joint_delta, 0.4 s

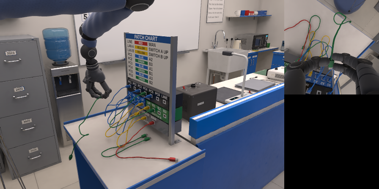R joints 96 31 -111 124 -64 -18 66, 633 -44 1063, 21 14 -97, -41 91 4, 6, tips 0 -17 159, 15 9 161, -15 14 160. Torso joints 904. Base. Camera 182 -1051 1464, 55 76 -34, 80 -59 -2

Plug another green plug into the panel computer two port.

R489455526396487517633494t500519487i500484490m500484492 T501 B500500500
